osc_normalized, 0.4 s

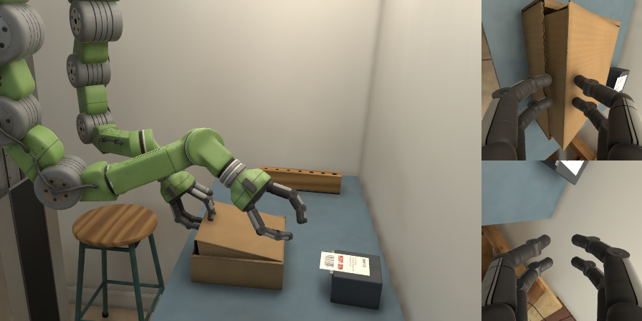R 649 -193 231, 80 -24 -55, 59 47 66, 28, tips 19 -22 146, 18 22 146, -18 22 147, -18 -22 146. L 414 38 108, 63 1 -78, 78 1 63, 29, tips 18 24 146, 18 -22 145, -18 -21 145, -18 24 146. Base. Camera 640 -1012 670, -12 93 -35, 99 13 3

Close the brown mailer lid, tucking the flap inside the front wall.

[0.212, 0.399, -0.294, 0.412, 0.077, -0.169, 0.56, 0.000, 0.000, 0.000, 0.000, 0.000, 0.000, 0.000, 0.000, 0.000, 0.000, 0.000, 0.000, -0.032, 0.001, -0.193, -0.005, 0.117, 0.000, 0.62, 0.005, -0.008, 0.002, 0.000, -0.004, 0.003, 0.000, 0.000, 0.003, 0.000, 0.007, 0.006, 0.000, 0.000, 0.000]
